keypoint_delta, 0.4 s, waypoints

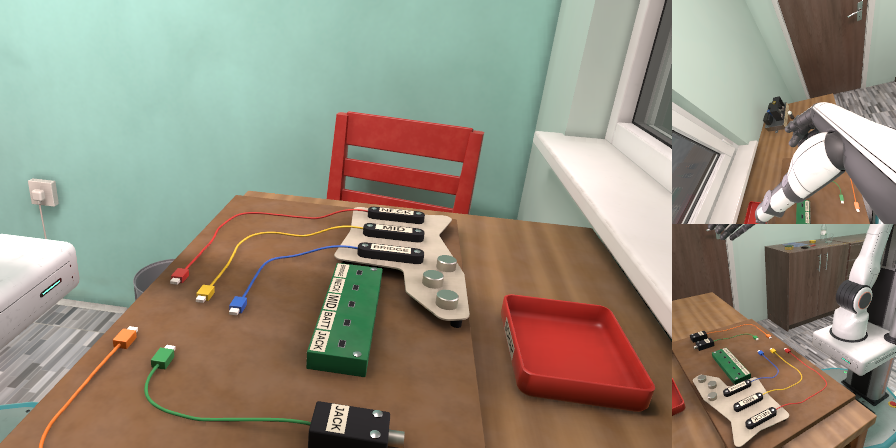R -63 -95 391, 82 56 -8, -25 23 -94, 127, tips 21 -15 175, 27 148 177, 6 117 174, -18 127 174, -39 138 150. Base. Camera 1106, 2 40 92, 100 -6 0

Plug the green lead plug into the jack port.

R500500500493507473508494528i495500499m503445437r503430421l508418439
